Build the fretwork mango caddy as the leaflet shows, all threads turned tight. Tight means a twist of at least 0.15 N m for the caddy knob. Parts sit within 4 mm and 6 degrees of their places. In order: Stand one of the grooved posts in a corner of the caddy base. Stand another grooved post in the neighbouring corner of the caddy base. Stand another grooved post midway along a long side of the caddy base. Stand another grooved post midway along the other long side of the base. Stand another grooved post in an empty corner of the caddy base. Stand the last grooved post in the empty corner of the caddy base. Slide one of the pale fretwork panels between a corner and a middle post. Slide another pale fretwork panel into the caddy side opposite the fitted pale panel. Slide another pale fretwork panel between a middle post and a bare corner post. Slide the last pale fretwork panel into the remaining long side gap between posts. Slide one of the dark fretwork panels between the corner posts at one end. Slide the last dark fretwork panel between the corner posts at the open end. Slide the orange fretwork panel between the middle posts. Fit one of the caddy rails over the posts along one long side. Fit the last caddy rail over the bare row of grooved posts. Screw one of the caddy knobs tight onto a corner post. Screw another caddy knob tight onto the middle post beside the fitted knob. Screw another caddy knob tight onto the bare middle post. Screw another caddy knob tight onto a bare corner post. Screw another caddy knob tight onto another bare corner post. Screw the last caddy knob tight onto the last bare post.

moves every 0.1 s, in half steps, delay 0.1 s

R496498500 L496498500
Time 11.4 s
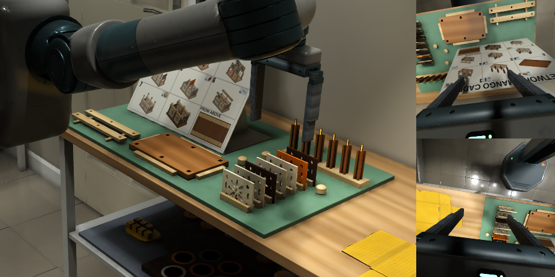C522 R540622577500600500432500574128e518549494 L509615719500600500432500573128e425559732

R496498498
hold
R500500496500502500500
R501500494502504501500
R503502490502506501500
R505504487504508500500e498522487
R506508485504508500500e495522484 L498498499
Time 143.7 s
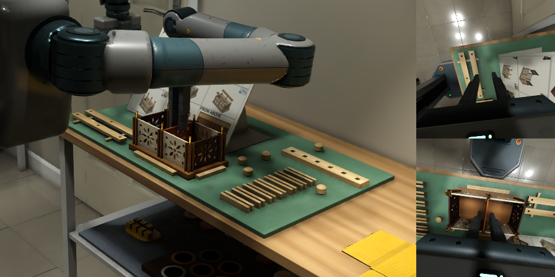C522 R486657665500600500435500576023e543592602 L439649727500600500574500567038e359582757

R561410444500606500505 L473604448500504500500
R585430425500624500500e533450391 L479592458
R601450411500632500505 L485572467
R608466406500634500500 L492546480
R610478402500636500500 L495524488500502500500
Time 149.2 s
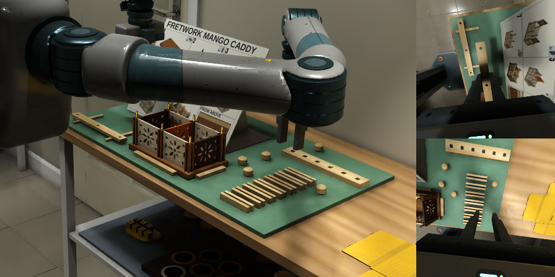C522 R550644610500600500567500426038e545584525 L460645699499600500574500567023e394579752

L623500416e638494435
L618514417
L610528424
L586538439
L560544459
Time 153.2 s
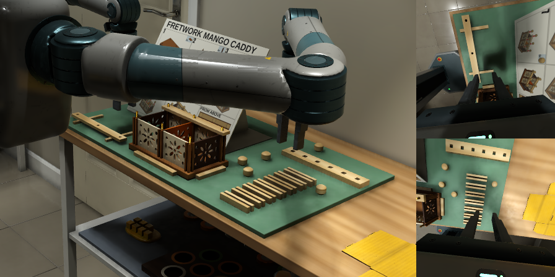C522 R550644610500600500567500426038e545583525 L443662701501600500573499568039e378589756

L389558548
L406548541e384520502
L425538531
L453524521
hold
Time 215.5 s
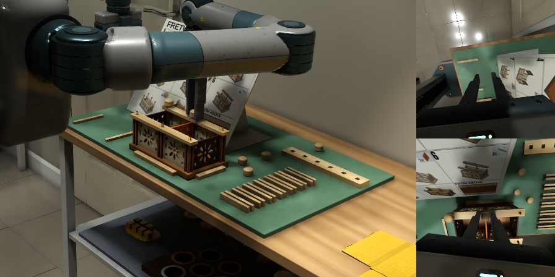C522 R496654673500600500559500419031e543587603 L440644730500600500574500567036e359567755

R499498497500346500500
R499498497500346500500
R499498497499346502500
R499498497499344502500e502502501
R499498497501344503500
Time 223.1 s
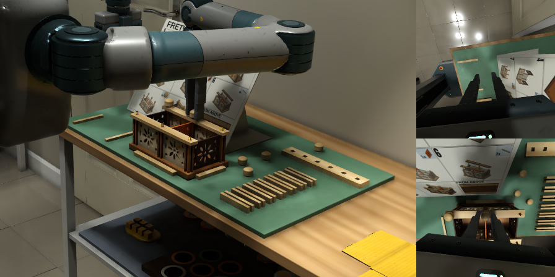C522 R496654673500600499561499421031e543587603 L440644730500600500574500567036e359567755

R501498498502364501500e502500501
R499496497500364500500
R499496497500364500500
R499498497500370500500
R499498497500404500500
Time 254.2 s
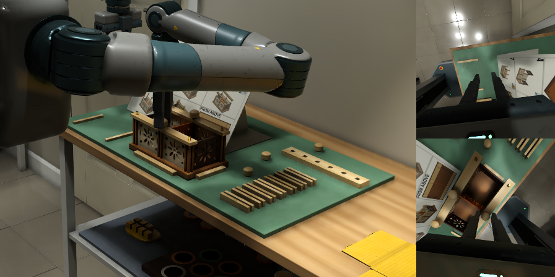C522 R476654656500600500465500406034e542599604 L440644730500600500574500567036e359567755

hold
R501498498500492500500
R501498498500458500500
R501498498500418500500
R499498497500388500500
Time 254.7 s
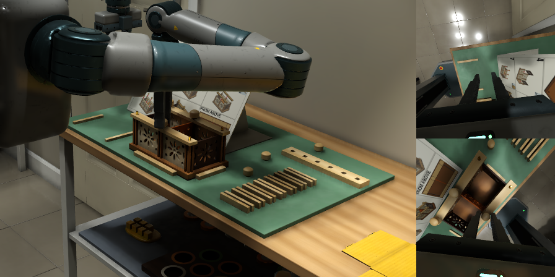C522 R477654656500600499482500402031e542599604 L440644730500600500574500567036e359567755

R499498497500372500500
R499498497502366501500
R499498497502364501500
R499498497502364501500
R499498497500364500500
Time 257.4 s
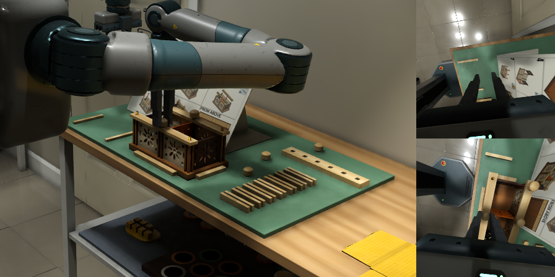C522 R476653656501600500575500566024e542597604 L440644730500600500574500567036e359567755

R499506497500612500500
R499506497500622500500
R499506497502626501500
R499506497502628501500
R499506497502628501500
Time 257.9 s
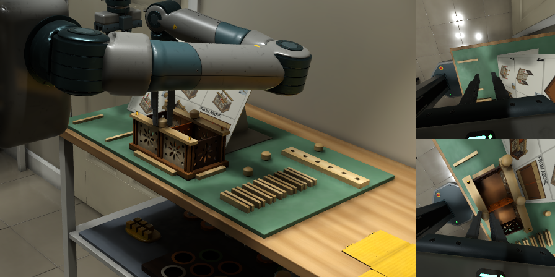C522 R477653656501600500600499506024e542598604 L440644730500600500574500567036e359567755

R499506497500628500500
R499506497500634500500e502506496
R499504497500640500500
R499504497500646500500e505484496
R499502497500648500500e504474497
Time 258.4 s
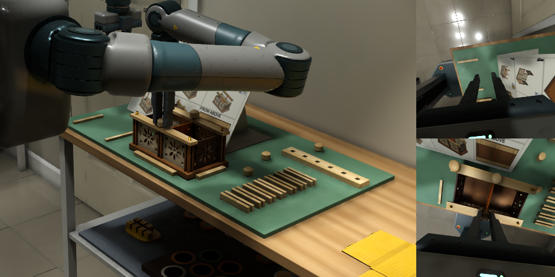C522 R477653656500600500569500427024e542599604 L440644730500600500574500567036e359567755

R499502497500650500500
R499500497500642500500e505484496
R499500497500604500500
R501500498500562500500
hold
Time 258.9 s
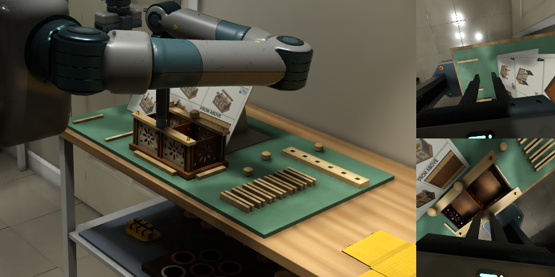C522 R476654656500600500478500402024e542595604 L440644730500600500574500567036e359567755

hold
hold
hold
R499498497500502500512
hold
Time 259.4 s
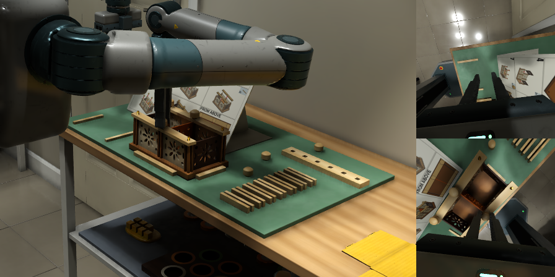C522 R477654656500600499471500404024e542595604 L440644730500600500574500567036e359567755

hold
hold
R499494497
R499476497
R501452498503496499503
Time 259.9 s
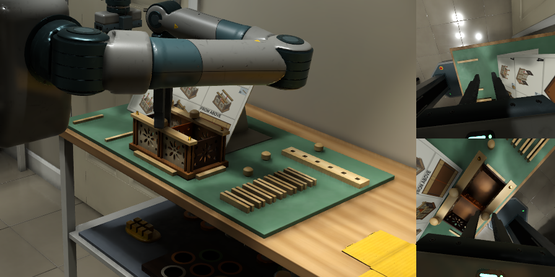C522 R477653656500600499471499404036e542595604 L440644730500600500574500567036e359567755

R514424494500472500500
R532410490500444500500e514432469
R564414482500422500500e523434440
R594432475500410500503
R618460469500406500500
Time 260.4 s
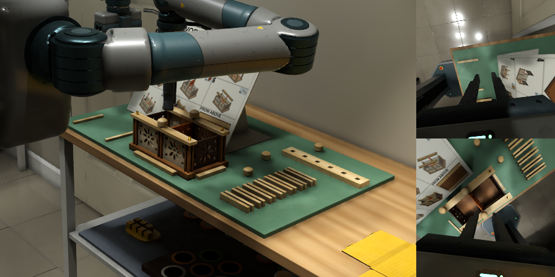C522 R482640655500600500499500400042e544585600 L440644730500600500574500567036e359567755

R631488465500404500500
R634514464500404500500
R631534465500402500500
R626552467501402498500
R619568468501402498500e509544410
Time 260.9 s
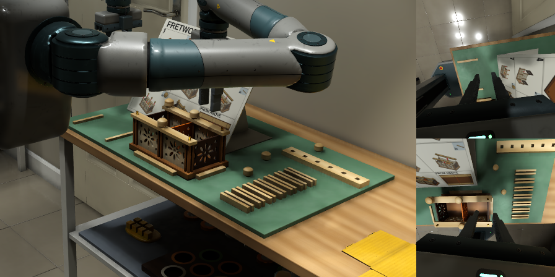C522 R507639649499600500559500419042e550587579 L440644730500600500574500567036e359567755

R608584471501402498500
R595598473501402498500
R576610479501404498500
R558612485501404498500
R535600489501404498500
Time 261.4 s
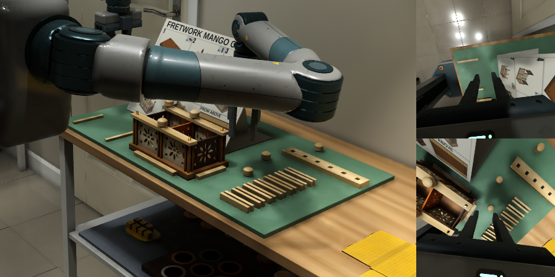C522 R527657644500600500596500472042e551597563 L440644729500600500574500567036e359567755

R519580494501408498500
R506550497501432498500
R502526496501460498500
hold
hold
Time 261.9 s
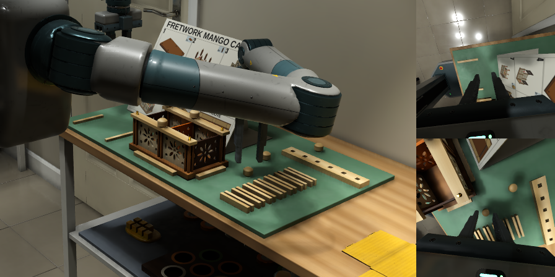C522 R531670643500600500598500520042e550603560 L440644729500600500574500567036e359567755

R498498499500498500500
hold
hold
R500516500
R500536500
R500546500499500502500
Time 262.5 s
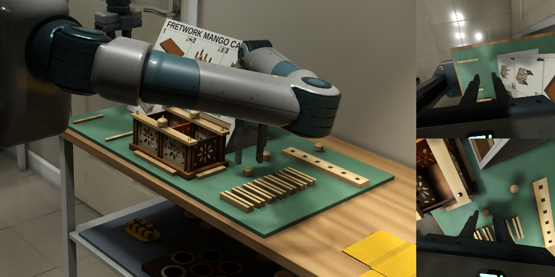C522 R531671643500600500598500522042e550604560 L440644730500600500574500567036e359567755

R500544500
R498530499
hold
hold
R499502497501500498460
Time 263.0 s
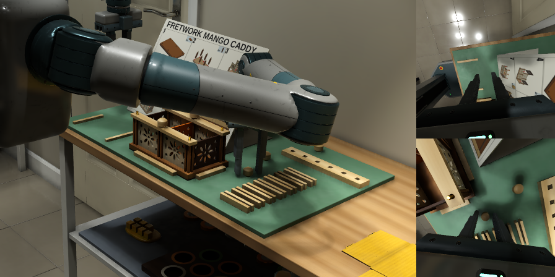C522 R531678643499600499598501522042e549607560 L440644730500600500574500567036e359567755

R499500497501500498460
R499500497500500500460
hold
hold
R498498499
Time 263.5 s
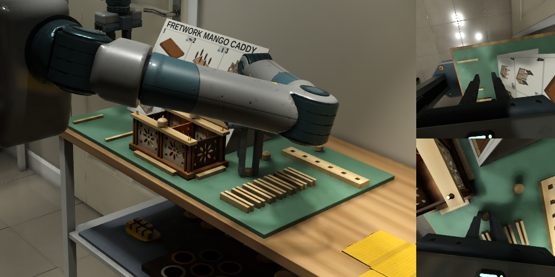C522 R531678643500600499598500522024e549608560 L440644730500600500574500567036e359567755

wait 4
R498476499e504482502
R498452499500494500500
R498436499501466498500
R496432500502432501500
R495432502502404501500
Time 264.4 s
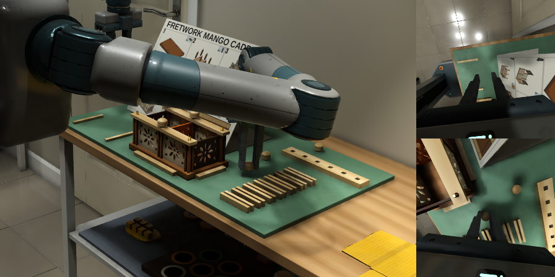C522 R531673643500600500597500526024e550604560 L440644730500600500574500567036e359567755

R491432504500390500500
R487434507500384500500
R482434509500382500500
R477436513500382500500
R473438513500382500500e501466532
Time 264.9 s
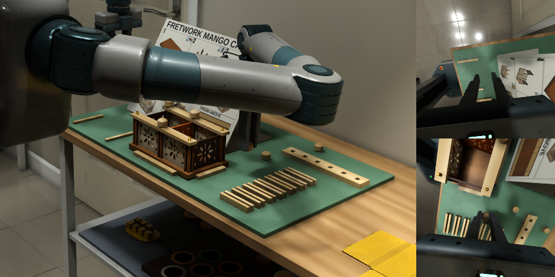C522 R529661644500600500557500582024e551597562 L440644729500600500574500567036e359567755

R468440517500382500500e501462537
R466444518500382500500
R461450522500382500500
R460456524500382500500
R460466524500382500500
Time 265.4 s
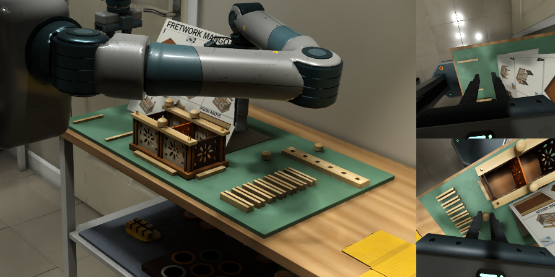C522 R523649648500600500481500598024e551591568 L440644730500600500574500567036e359567755

R460476524500382500500
R462490521500382500500
R467502519502382501500e494504533
R475512514502382501500 Le506500501
R482520509502382501500
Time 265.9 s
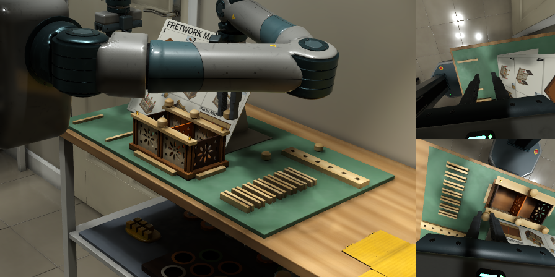C522 R516645653500600500416500554024e550589576 L440644730500600500574500567036e359567755

R487524502500382500500e497514514
R493520501500386500500
R496514500500416500500
hold
hold
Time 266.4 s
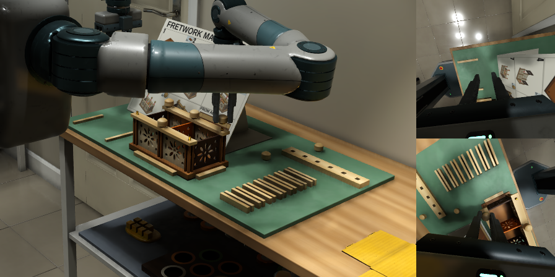C522 R514649654500600500402499482024e550591578 L440644730500600500574500567036e359567755

hold
hold
hold
R501504498501498498500
R501510498
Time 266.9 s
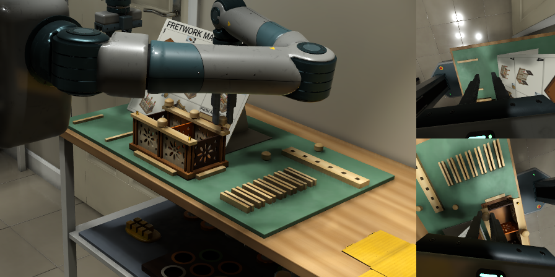C522 R514650654500600499404499473024e550592578 L440644730500600500574500567036e359567755

R502518496
R499520497500506500500
R499514497500546500500
R499508497500590500500
R498502499501626498500
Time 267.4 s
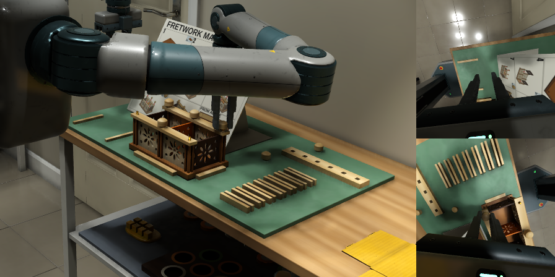C522 R514653654500600500401500483024e550594578 L440644730500600500574500567036e359567755

R499502497500644500500
R499502497500650500500
R501502498502654501500e499502497
R501502498500654500500
R499502497500654500500
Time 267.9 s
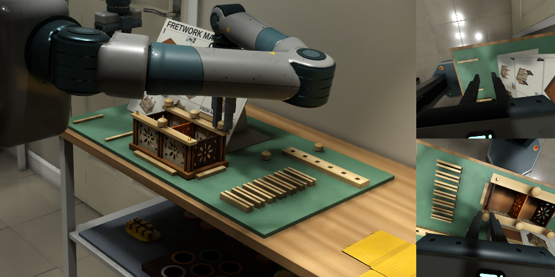C522 R514653654500600500430500571024e550595578 L440644730500600500574500567036e359567755

R499502497500654500500
R499502497500654500500
R499502497500654500500
R499502497500654500500e500504500
R499502497500654500500
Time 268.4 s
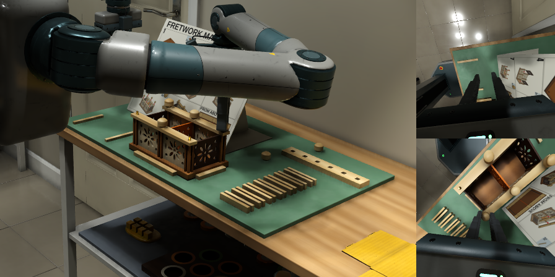C522 R514653654500600500525500597024e550595578 L440644730500600500574500567036e359567755

R499502497500654500500
R499500497500654500500
R499500497500654500500
R499500497500654500500
R499500497500654500500e500504500
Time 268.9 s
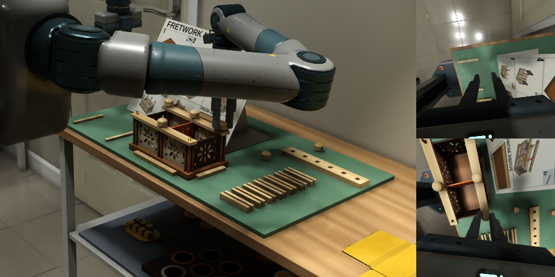C522 R514653654500600500596500528024e549596578 L440644730500600500574500567036e359567755

R499500497500654500500
R499500497500654500500
R501500498500654500500
R501500498500654500500
R499500497500654500500e499502506
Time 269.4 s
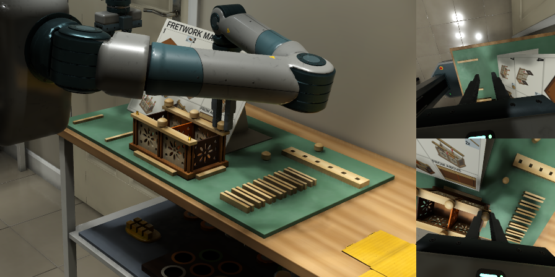C522 R514653654500600500565500424024e549598577 L440644730500600500574500567036e359567755

R499500497498654499500
R499500497498654499500
R499500497500654500500
R499500497500654500500
R499500497500646500500
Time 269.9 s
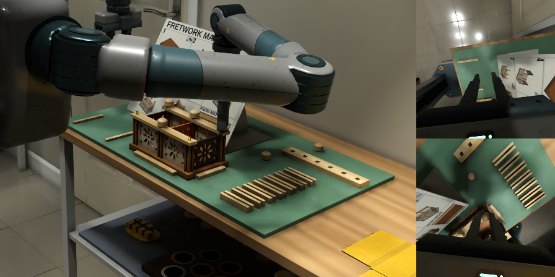C522 R514653654500600500478500402024e549598578 L440644730500600500574500567036e359567755

R499500497500608500500
hold
hold
hold
hold
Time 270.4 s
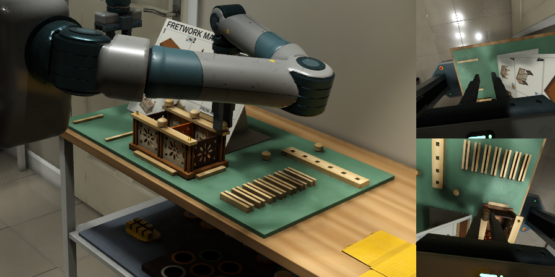C522 R514653654500600500429500430024e549599578 L440644730500600500574500567036e359567755

R499500497500502500500
hold
hold
R499500497500500500510
R498500499500500500507
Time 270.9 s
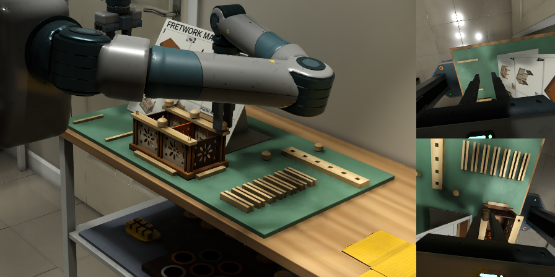C522 R514653654500600500428500431025e549599578 L440644730500600500574500567036e359567755

hold
hold
R499498497500492500500
R499498497500454500500
R501498498500408500500
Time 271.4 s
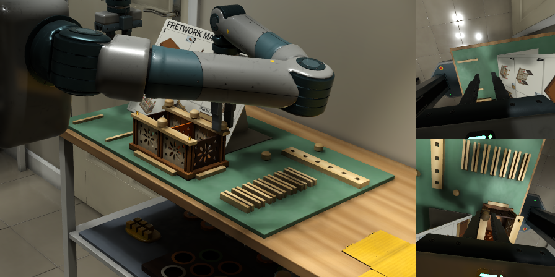C522 R514653654500600500432500427031e549599578 L440644730500600500574500567036e359567755

R501498498500372500500e500492500
R498498499500354500500
R498498499500348500500
R499498497500346500500
R499498497501346498500
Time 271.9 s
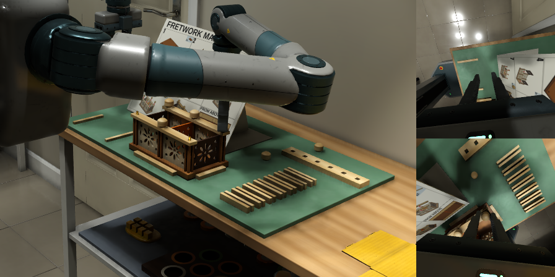C522 R514653654500600500508500400031e549598578 L440644730500600500574500567036e359567755

R499498497501346498500
R499498497500346500500
R499498497500344500500e501490503
R498498499500344500500
R498498499500344500500
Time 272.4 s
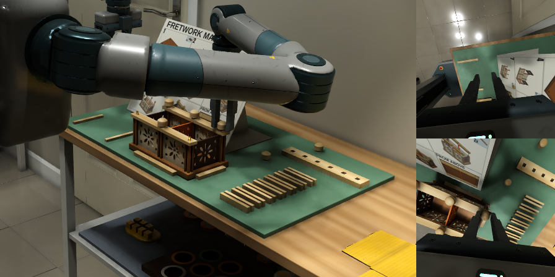C522 R514653654500600500594500466031e549597578 L440644730500600500574500567036e359567755

R498498499500346500500
R499498497500346500500
R499498497500346500500
R499498497500344500500e500494500
R499498497500344500500
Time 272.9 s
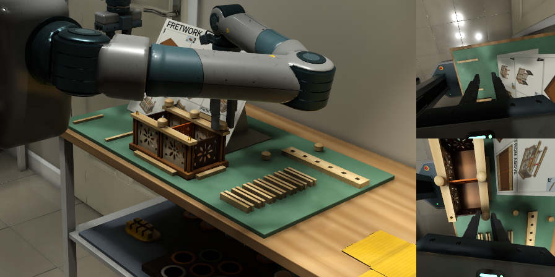C522 R514653654501600500583500556031e550596578 L440644730500600500574500567036e359567755

R499498497500344500500
R499498497500346500500
R500498500500346500500
R500498500500346500500
R500498500500344500500e500492504
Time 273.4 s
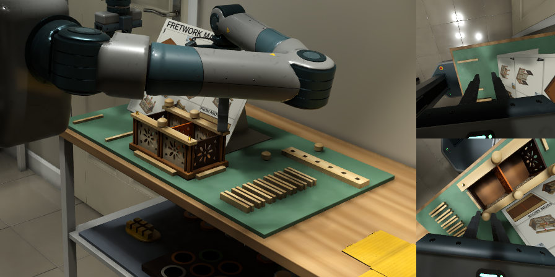C522 R514653654500600500493500600031e550595577 L440644730500600500574500567036e359567755

R499498497500344500500
R499498497500344500500
R499498497500344500500
R499500497500346500500
R499500497500346500500e499498502
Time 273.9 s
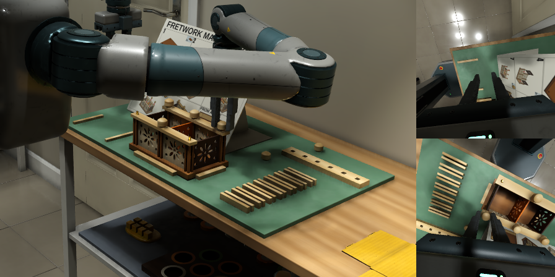C522 R514653654500600500406500534031e550595577 L440644730500600500574500567036e359568755

R499498497501352498500
R499498497501390498500
hold
hold
R498498499500492500469
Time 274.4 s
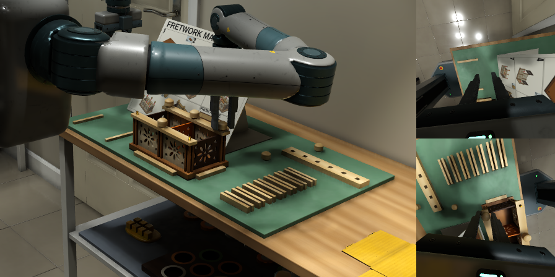C522 R514653654500600500405500468031e550594577 L440644730500600500574500567036e359567755

hold
hold
hold
R498498499500508500500
R498498499500546500500
R498498499500590500500
